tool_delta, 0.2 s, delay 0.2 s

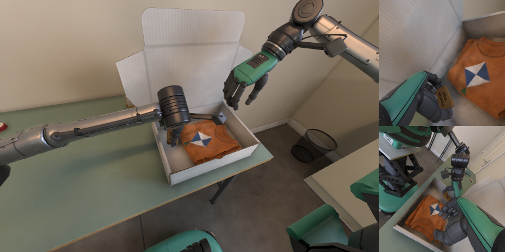R 177 240 327, 8 100 3, -92 9 -37, 32, tips 15 23 124, 21 70 125, 4 70 125, -13 71 122, -28 72 109. L -26 362 290, -12 99 -5, 4 -4 -100, 55, tips 16 -11 125, 21 -81 126, 4 -81 125, -13 -75 122, -28 -77 109. Base. Head -22 36. Camera 421, 6 73 68, 100 -8 0

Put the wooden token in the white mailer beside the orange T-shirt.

R500500500500500500499t500500500i500501500r500500500l500500500 L500496513500500500485t501485499i500509499m499506499r500500500l500500500 B500500500
